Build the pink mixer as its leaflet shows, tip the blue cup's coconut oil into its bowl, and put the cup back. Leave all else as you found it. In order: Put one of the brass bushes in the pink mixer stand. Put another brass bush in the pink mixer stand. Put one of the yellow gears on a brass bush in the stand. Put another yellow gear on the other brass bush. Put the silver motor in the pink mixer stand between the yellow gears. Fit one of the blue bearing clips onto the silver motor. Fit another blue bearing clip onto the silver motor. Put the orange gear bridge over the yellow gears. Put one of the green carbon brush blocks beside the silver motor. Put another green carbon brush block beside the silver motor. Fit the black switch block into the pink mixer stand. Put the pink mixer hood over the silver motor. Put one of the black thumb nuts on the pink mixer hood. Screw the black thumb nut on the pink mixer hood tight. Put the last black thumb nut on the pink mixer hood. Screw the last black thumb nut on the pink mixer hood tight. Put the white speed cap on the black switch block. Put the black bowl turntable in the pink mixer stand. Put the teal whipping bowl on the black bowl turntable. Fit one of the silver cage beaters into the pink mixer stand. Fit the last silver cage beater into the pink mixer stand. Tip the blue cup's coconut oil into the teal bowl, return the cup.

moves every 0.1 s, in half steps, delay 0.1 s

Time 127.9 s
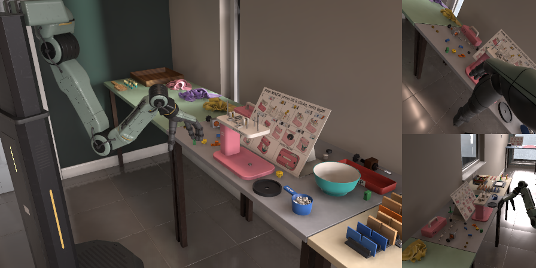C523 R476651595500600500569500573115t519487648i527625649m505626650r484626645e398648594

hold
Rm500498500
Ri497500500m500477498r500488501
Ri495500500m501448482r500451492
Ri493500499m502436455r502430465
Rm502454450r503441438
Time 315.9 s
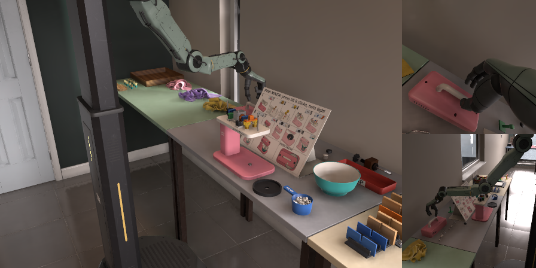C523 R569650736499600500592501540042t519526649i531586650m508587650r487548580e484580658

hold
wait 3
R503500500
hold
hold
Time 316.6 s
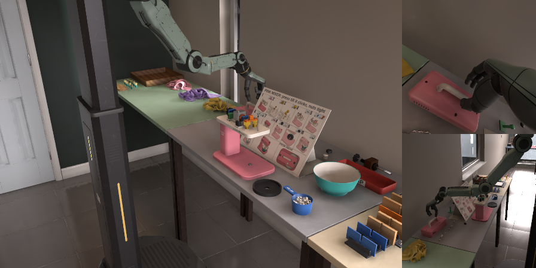C523 R569650736499600500592501540042t519526649i531586650m508587650r487548580e485580658

hold
R492512507
R487526513500502497500
R493532509
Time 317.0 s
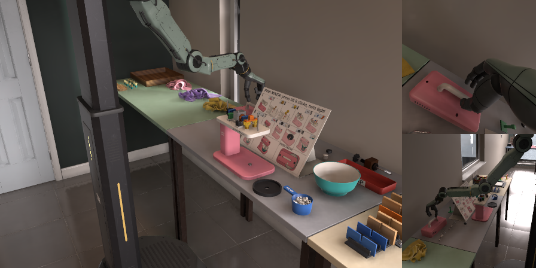C523 R568653737500600500592500539042t519526649i531586650m508587650r487548580e484580659

R498532503
R500530500
R500526500
R500514500
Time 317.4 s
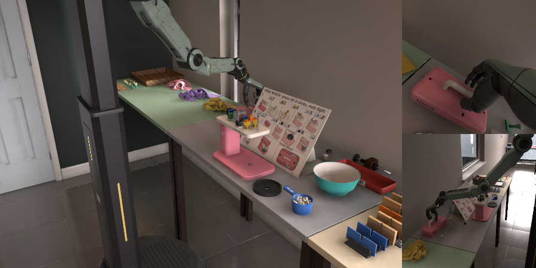C523 R567659738501600500592500539042t519526649i531586650m508587650r487548580e485578661

hold
hold
Rt501502500i500498500m500498500
Rt501505500i500495500m500495500
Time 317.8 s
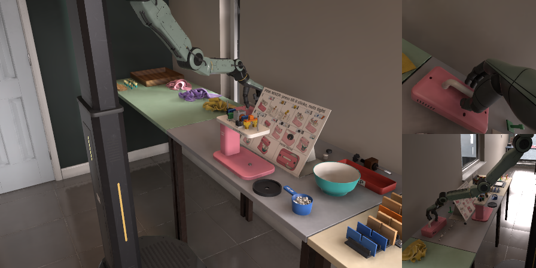C523 R567660738501600500592500539040t519527649i531585650m508586650r487548580e485578661

Ri500494500
Rt500504500i500494500m500495500
Rt500504500i500494500m500495500
Rt500504500i500494500m500495500
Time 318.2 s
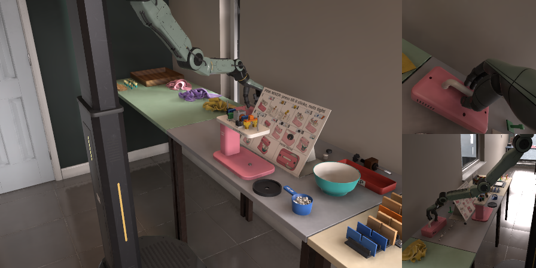C523 R567660738501600500592500539029t520531649i531578650m508580650r487548580e485578661

Rt500504500i500494500m500495500
Rt500504500i500494500m500495500
Rt500504500i500494500m500495500
Rt500505500i500499500m500495500
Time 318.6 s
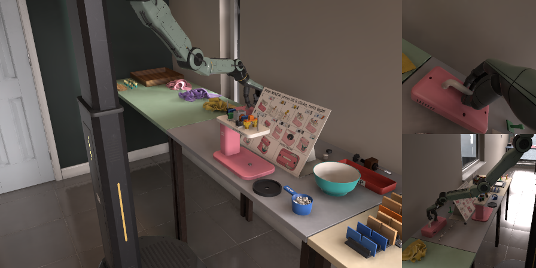C523 R567660738501600500592500539018t520536649i531572651m508574650r487548580e485578661

Rt499505500m500495500
Rt499500500m500495500
Rt500506498i499494498m500498498r500500499
Rt501512496i499491498m500495497r500500497
Rt502517494i499490497m500494496r500500496
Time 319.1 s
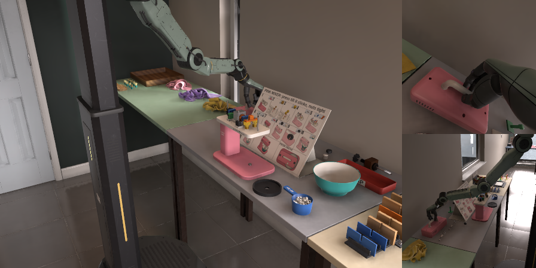C523 R567660738501600500592500539015t520537649i531571650m508571650r487548579e485578661

Rt501516495
Rr500500496
R500500500
Rr500500497
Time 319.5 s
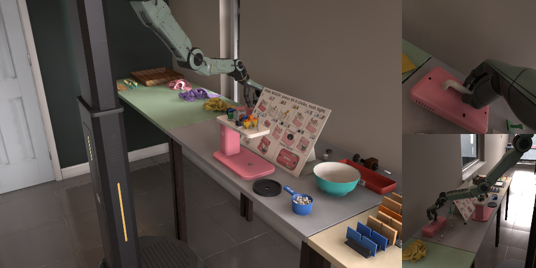C523 R567660738501600500592500539013t520538648i531570650m509570649r487548574e485578661

R500498500t502516496r500501497
R500486500
R500472500r500501497
R500456500
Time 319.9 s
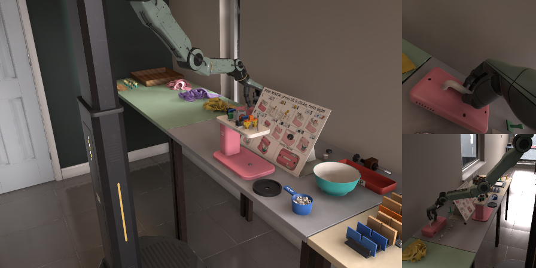C523 R567658738501600500592499539013t520538649i531570650m509571649r487549571e484579660

R497442498t502516495r500501498
R489432488
R479432481r500502499
R470432474
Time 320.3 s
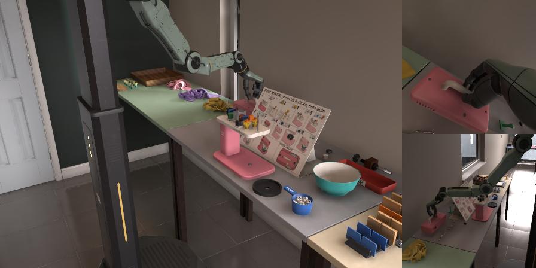C523 R566645736501600500592499539013t520538649i531570650m509571649r487550568e480584655

R463432466498500499500
R457432461
R454428458500500500500
R454426458500500500500
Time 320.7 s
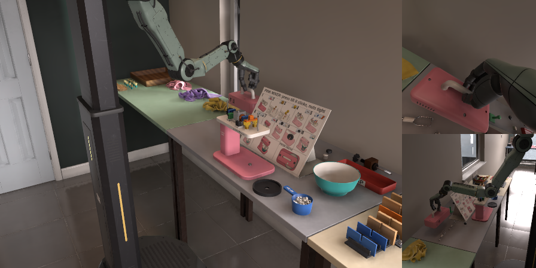C523 R557630728502600500592498539013t520538649i531570650m509571649r487552568e473590648

R452428457498500499500
R452430457
R451430456500500500500
R451430456
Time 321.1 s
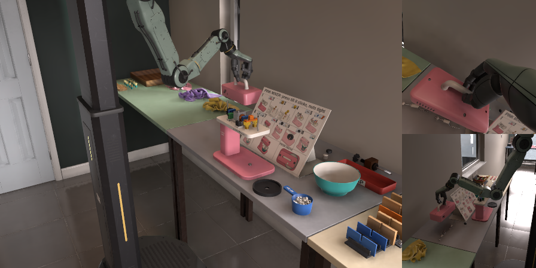C523 R547614719504600501592495539013t520538649i531570650m509571649r487552568e467594642

R451430453500500500500
R451432453
R451432453500498500500
R451436453501498498500
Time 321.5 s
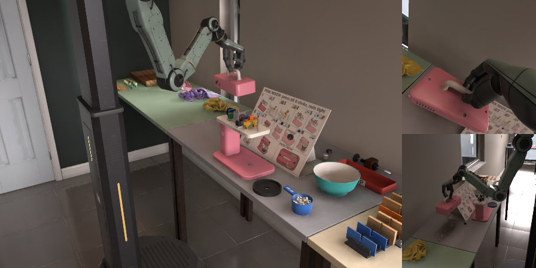C523 R536598708506600503592494539013t520538649i531570650m509571649r487552568e463596638

R448440453
R452450457500498500500t503516495r499500499
R462466464
R475480477
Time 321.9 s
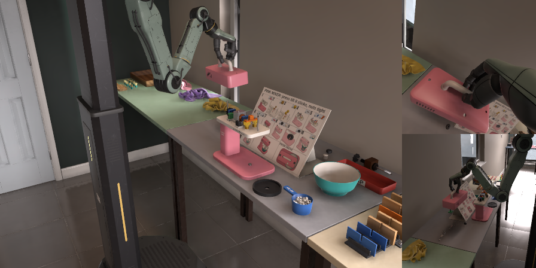C523 R525586698508600505591491540013t520538649i531570650m509571649r486552568e460597635

R489492491
R498498499
hold
hold
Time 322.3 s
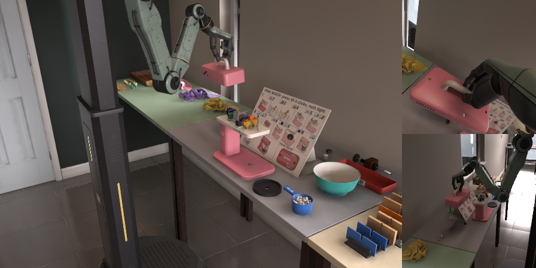C523 R523585696507600504591492541013t520538649i531570650m509571649r486552567e460597636

B496500500
B486500500
B472500500
B461500500
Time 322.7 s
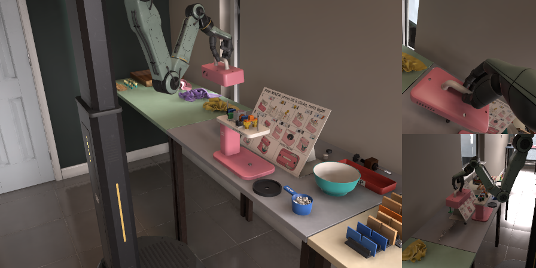C523 R520586695506600504591493541013t520538649i531570650m509571649r486552567e454597633

B455500500
B454500500
B459500500
B469500500
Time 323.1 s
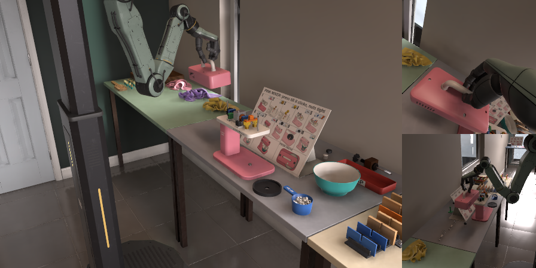C523 R501584684507600504591492541013t520538649i531570650m509571649r486552567e437597623

Rt504516495i498491497m499494498 B483500500
B495500498
B500500494
R506502502 B501500487
